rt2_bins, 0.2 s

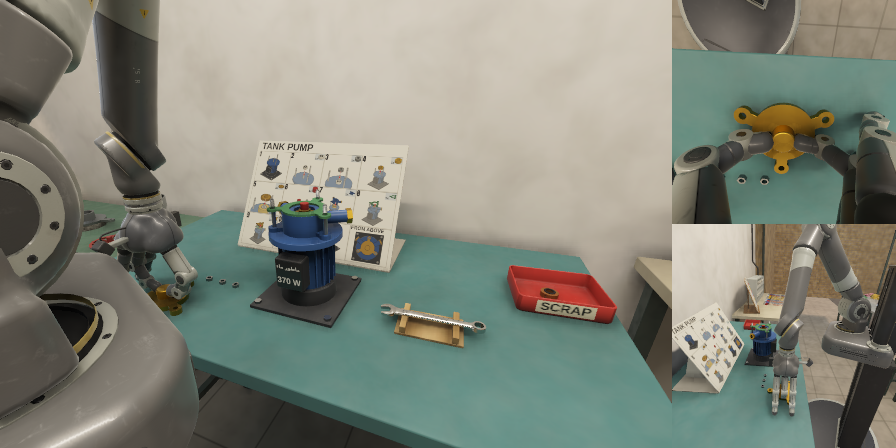R 257 353 17, 0 0 -100, -37 93 0, 22, tips 0 -25 157, 30 108 170, 0 21 159, -30 108 170. Camera 104 -285 371, 66 66 -36, 70 -71 -2

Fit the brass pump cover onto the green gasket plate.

0 128 128 128 128 128 128 242 128 128 128 128 128 128 128 128 128 128 127 129
